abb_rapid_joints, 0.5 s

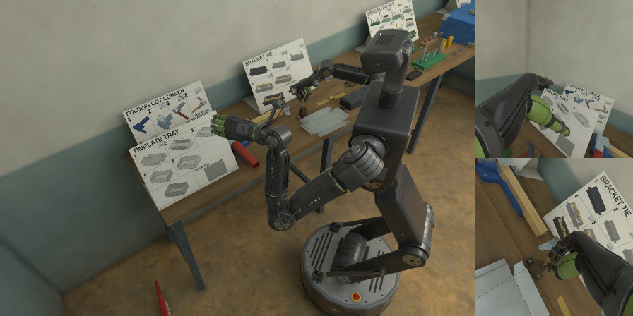R joints 0 61 5 112 53 -69 18, 443 -418 114, 0 -1 -100, 100 0 0, 8, tips 15 34 124, 21 60 126, 4 54 126, -13 51 122, -28 53 109. L joints 45 31 8 133 40 -94 62, 485 245 448, 63 -55 -55, -78 -46 -43, 96, tips 15 12 123, 21 -106 124, 4 -106 125, -13 -107 122, -28 -104 102. Torso joints 455. Base. Camera -8 1012 1172, 38 -60 -70, -89 -45 -9
T_ROB_R: MoveAbsJ [-0.3,61.4,5.5,112.5,52.6,-69.4,18.2], vmax, fine, tool0;
T_ROB_R: g_MoveTo 7.9;
T_ROB_R: Set_thumb [14.9,33.9,124.0];
T_ROB_R: Set_index [20.7,59.7,126.1];
T_ROB_R: Set_middle [3.5,53.9,125.5];
T_ROB_R: Set_ring [-12.8,51.2,121.8];
T_ROB_R: Set_little [-27.8,52.8,109.2];
T_ROB_L: MoveAbsJ [45.2,31.2,8.1,133.2,39.7,-94.3,61.6], vmax, fine, tool0;
T_ROB_L: g_MoveTo 96.0;
T_ROB_L: Set_thumb [15.0,12.0,123.1];
T_ROB_L: Set_index [21.1,-105.6,124.2];
T_ROB_L: Set_middle [4.0,-106.2,125.3];
T_ROB_L: Set_ring [-12.6,-106.9,121.5];
T_ROB_L: Set_little [-28.1,-104.4,102.2];
Set_torso [455.2];
Set_base [0.0,0.0,0.0];

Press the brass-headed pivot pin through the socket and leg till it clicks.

T_ROB_R: MoveAbsJ [30.1,51.6,-16.5,109.1,45.0,-83.4,25.0], vmax, fine, tool0;
T_ROB_R: g_MoveTo 0.0;
T_ROB_R: Set_thumb [15.9,44.9,121.0];
T_ROB_R: Set_index [20.7,50.7,123.1];
T_ROB_R: Set_middle [3.9,50.7,124.1];
T_ROB_R: Set_ring [-12.8,51.1,121.8];
T_ROB_R: Set_little [-27.8,52.7,109.2];
Set_base [0.0,-0.2,0.0];
